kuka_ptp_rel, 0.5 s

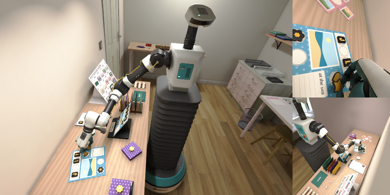R joints -1 45 80 30 -58 23, 382 -570 35, -20 0 -98, 88 -45 -18, 7, tips 17 31 106, 18 62 108, 7 45 63, -10 43 56, -22 42 51. Torso joints 440. Base. Camera 948 -231 888, -81 0 -59, -6 99 9

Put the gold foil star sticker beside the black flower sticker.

PTP_REL {A1 3.92, A2 -0.43, A3 -3.07, A4 10.82, A5 2.95, A6 -26.33}
GRIP(0.0)
